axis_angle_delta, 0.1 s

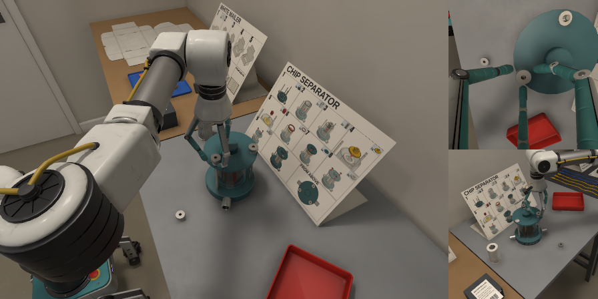R 595 -204 173, 0 0 -100, 89 -46 0, 40, tips 0 -26 199, 23 13 199, -23 13 200. Base. Camera 421 -658 705, 28 64 -72, 91 -41 -1

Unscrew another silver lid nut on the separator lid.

position: 0.1 0.0 0.0; rotation: 0.00 -0.01 -1.00 41.0; gripper: 3.9; thumb: 0.0 0.1 0.0; index: 0.0 0.0 0.0; middle: 0.0 0.0 0.0
base: 0.0 0.0 0.0
